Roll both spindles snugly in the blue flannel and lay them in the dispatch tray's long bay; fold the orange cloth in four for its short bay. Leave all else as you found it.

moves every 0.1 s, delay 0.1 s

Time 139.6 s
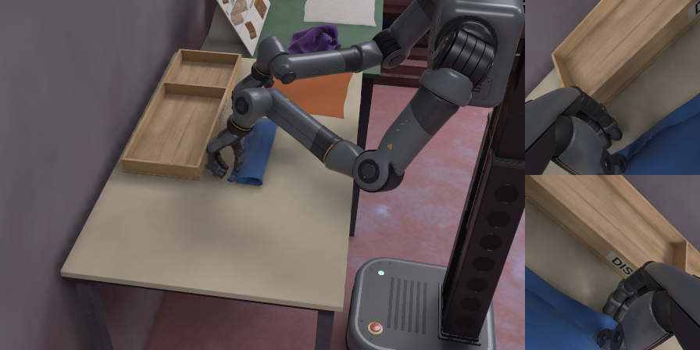C541 R488774638520598501404519520018t517529624i525564625m506564624r486564621e588731660 L475773580518598491596481480017t516470623i525437624m506437624r486437621e561730523

R487500502502500511500t500498500i500502500m500503501r500503500 L492500502503500512500t500504500i500496500m500496500r500496500
R493491501501500507500t500492500i501508500m500508501r499508500 L497490501502500508500t500508500i501492500m500492500r499492500
R501481500501500503500t500498500i500502500m500502500r500502500 L502481500t500503500i500497500m500497500r500497500e500498493
R506478498500500502500t500494500i501506500m500505500r500505500 L505478500500500501500t500506500i501494500m500494500r499494500
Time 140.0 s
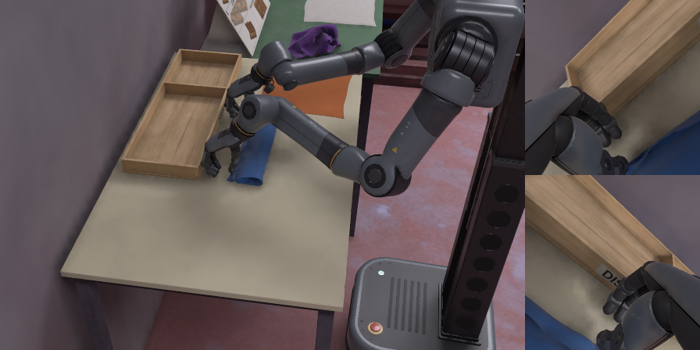C541 R483773639506600504402505520023t517527624i525566625m506567625r486567621e589731660 L472772580503600494598496479024t516474623i525433624m506433624r486433621e564731521

R508481497t500491500i501509500m500509500r499509500 L508481500t500510500i501491500m500491500r499490500
R511488494499500501500t500485500i501515500m500515500r499513500 L512489500502500501500t500515500i501485500m500485500r499487500
R513495491498500502500t500483500i502517500m500517500r499515500 L514496501t500518500i502483500m500483500r499485500
R515499490498500502500t500483500i501516500m500516500r499516500 L515499502502500501500t500516500i501485500m500485500r499485500
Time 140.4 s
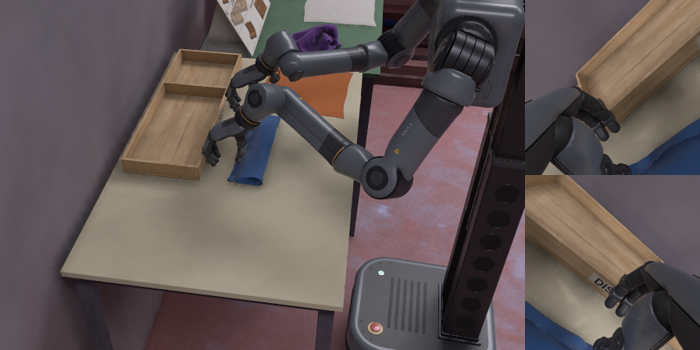C541 R486765637503600504402502520044t517517624i526577625m506577625r485577621e592732661 L475765581501600496598498479045t516484623i526422624m506422624r485422621e565731518

R514498490498500502500i501510500 L516498503503500501500
R515499490498500502500 L516499503503500501500
R515499490498500502500 L516499502502500501500
R515499491498500502500 L516499502502500501500
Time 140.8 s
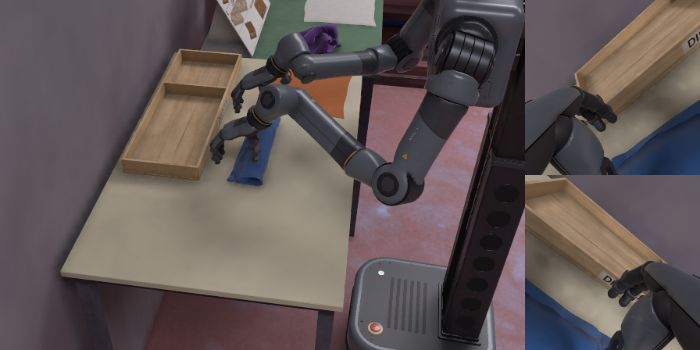C541 R492765633500600501402500520075t517501624i528593625m506593625r483592621e598735660 L482764582500600500598500480075t516499623i528408624m506407624r483407621e571733516

R514499490498500502500 L516499502503500501500
R514499490498500502500e513503501 L516499502503500501500
R514499491498500501500 L515499502502500501500
R509499495 L509499501
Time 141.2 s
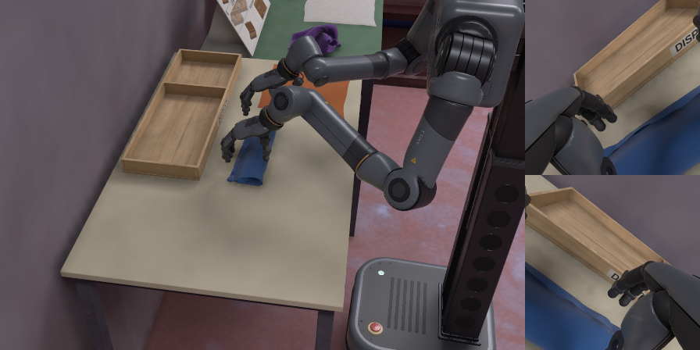C541 R498764628496600498402497520076t517500624i528593625m506593625r483593621e604737660 L489763583498600504598503480076t516500623i528407624m506407624r483407621e577735514

hold
hold
hold
hold
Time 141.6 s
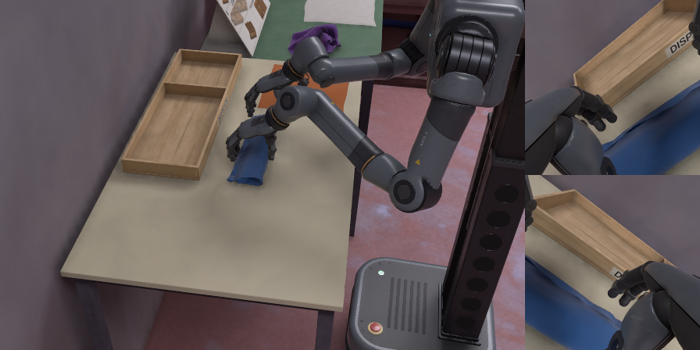C541 R500764627496600497402497521076t517500624i528593625m506593625r483593621e606737660 L491763583497600504598504480076t516500623i528407624m506407624r483407621e579735513

hold
R500509500500499501500 L500509500
R498519500 L500519500
R498523501500499500500 L500522500501499500500
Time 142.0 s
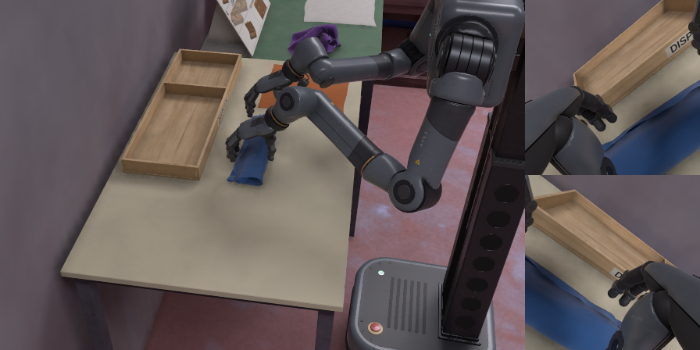C541 R500765627496600497402496520076t517500624i528593625m506593625r483593621e607737660 L491765583497600504598504480076t516500623i528407624m506407624r483407621e580735513

R498521500 L500521500
R499517500 L500518500500499500500
R500513500 L500513500
R500507500 L500507500
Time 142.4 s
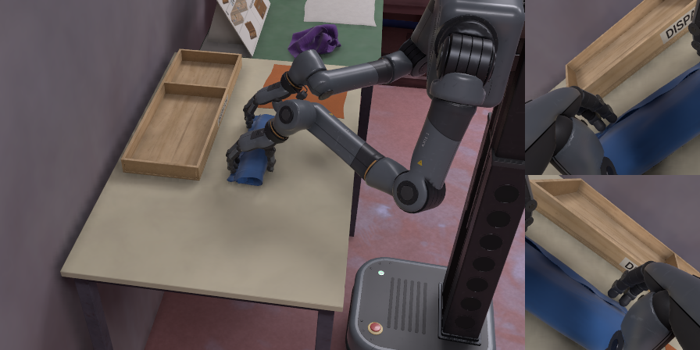C541 R499774627496600497402496519076t517500624i528593625m506593625r483593621e608738660 L491774583498600505598503481076t516500623i528407624m506407624r483407621e582736514

hold
R500500500
Rt500501500i500498500m500498500r500497500 Lt501496500i500504500m500503500r500503500
Rt500507500i499492500m500492500r501491500 Lt501491500i499510500m500509500r501509500
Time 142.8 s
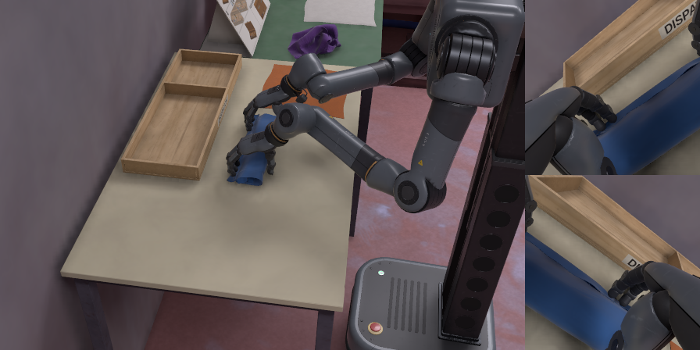C541 R499776627496600497402496519076t517500624i528593625m506593625r483593621e608738659 L491775583497600505598504481076t516500623i528407624m506407624r483407621e582736514

Rt500510500i499489500m500488500r501488500 Lt500487500i499513500m500512500r501512500
Rt500510500i499489500m500488500r501488500 Lt500487500i499513500m500512500r501512500
Rt500510500i499489500m500488500r501488500 L500500500t500488500i499512500m500512500r501512500
Rt500509500i499488500m500487500r501488500 Lt500490500i499512500m500512500r501512500
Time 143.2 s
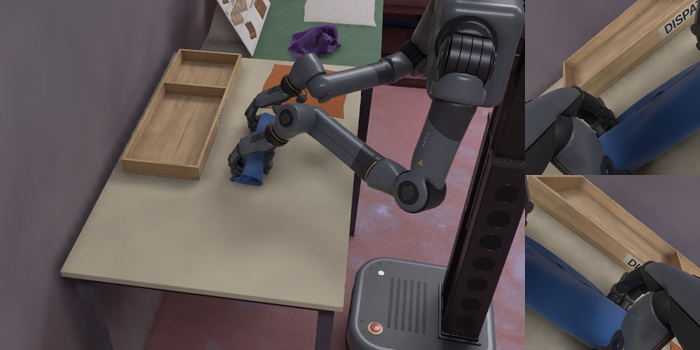C541 R499776627496600497402496519054t517510624i527581625m506580625r484579621e608738659 L491776583497600505598503481049t517487623i526422624m506420625r484420621e582736514

Rt500509500i499488500m500487500r501488500 Lt500491500i499511500m500512500r501512500
Rt500510500i499494500m500494500r500495500 Lt501498500i500502500m500501500r500505500
Rt500499499i499492499m500499498r500495500 Lt501489499i500505499m500503499r500503500
Rt501505499i500495499m500496498r500495500 Lt502481497i499509498m500505498
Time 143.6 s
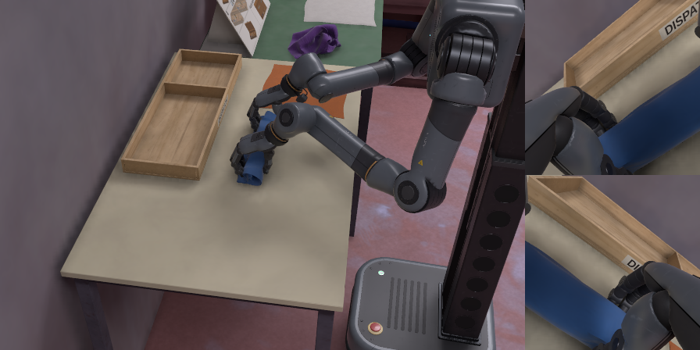C541 R500776627495600497402496519044t516512624i526573626m506572626r486568621e608738659 L491775583497600505598504481044t516487624i526427625m506426625r485431621e582736514

Rt501511498i499492498m500494498 Lt501480497i499510498
Rt501519498i499490498m500493499
Rt501520498
Rm500493498
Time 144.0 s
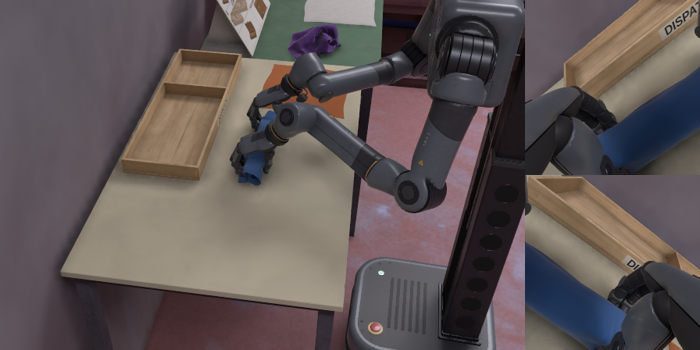C541 R500776627495600497402496519045t516509623i526571625m506571625r486564621e608738660 L491775583497600505598504481045t516487624i526426625m506426625r486432621e582736514

R498503501i499489497 Li499511498
Rm500493498r500499500 L499503500m500507498
Lr500501500
Lr500501500
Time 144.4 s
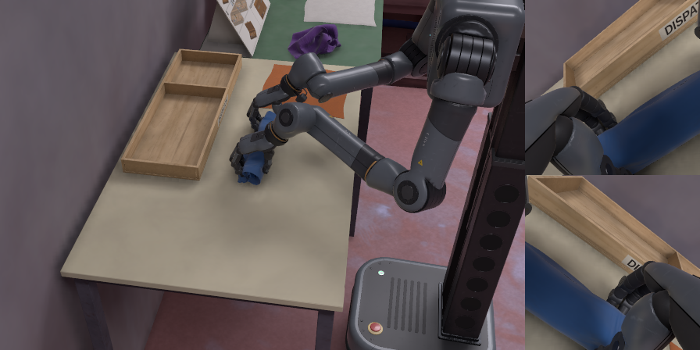C541 R499776627496600497402496519045t516509624i526570625m506570625r486564621e608738659 L491775583497600505598504481045t516487624i526426625m506425625r486432621e582736515

L499502499
R499502501
hold
R499502501 L499503499
hold
R498502501
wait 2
